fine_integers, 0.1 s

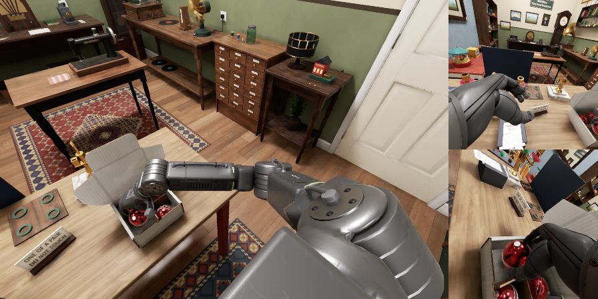R 511 -66 111, 0 0 -100, 70 71 0, 35, tips 12 7 105, 13 71 105, 5 38 53, -9 36 47, -18 35 42. L 460 344 341, 19 -72 -67, -97 -26 0, 26, tips 12 -20 105, 20 -58 105, 5 -59 105, -9 -34 55, -18 -33 50. Base. Head -43 45. Camera 112 -54 692, 51 -49 -71, -69 -73 0
51102,-6633,11091,-11909,-29062,14,3540,1194,661,10456,1287,7137,10542,541,3784,5295,-887,3636,4684,-1846,3517,4234,46004,34388,34050,19784,-15119,8806,2596,1222,-1989,10490,1976,-5829,10497,503,-5863,10518,-871,-3420,5500,-1771,-3281,4978,0,0,0,-7568,7862

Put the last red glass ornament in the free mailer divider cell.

50972,-6635,6702,-11784,-29119,19,2030,1232,1854,10376,1366,5956,10466,540,3735,5363,-905,3658,4677,-1815,3519,4231,45989,34368,34065,19778,-15113,8806,2594,1214,-2001,10490,1974,-5833,10496,501,-5867,10515,-880,-3416,5429,-1805,-3289,4898,-1,-4,-1,-7565,7863
